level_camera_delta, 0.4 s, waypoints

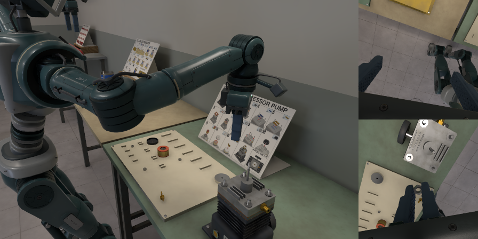R 145 292 576, -1 100 1, -35 0 -94, 12. L -516 93 1309, 0 100 0, 60 0 -80, 110. Base. Camera 605, 0 40 92, 100 0 0

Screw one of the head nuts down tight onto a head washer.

R568496442500489499488 L500500500 B500500500
